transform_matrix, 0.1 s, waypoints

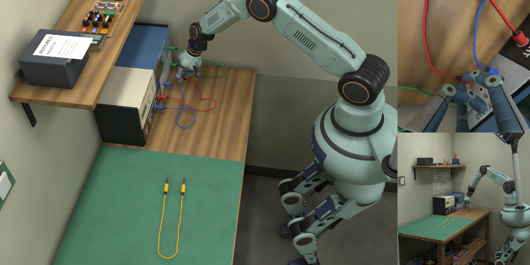R 508 -421 40, 34 -9 -94, 90 -25 35, 18, tips 0 29 101, 11 0 143, -11 1 143. Base. Camera 537 906 1211, -4 -66 -75, -100 9 -2
matrix: 0.264 0.903 0.339 0.508 0.965 -0.248 -0.090 -0.421 0.003 0.350 -0.937 0.040; gripper: 0.018; thumb: 0.000 0.029 0.101; index: 0.011 0.000 0.143; middle: -0.011 0.001 0.143
base: 0.000 0.000 0.000

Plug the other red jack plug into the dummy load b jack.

matrix: 0.262 0.903 0.339 0.508 0.965 -0.246 -0.091 -0.442 0.002 0.351 -0.936 0.039; gripper: 0.003; thumb: 0.000 0.029 0.102; index: -0.008 -0.003 0.132; middle: 0.007 -0.001 0.133
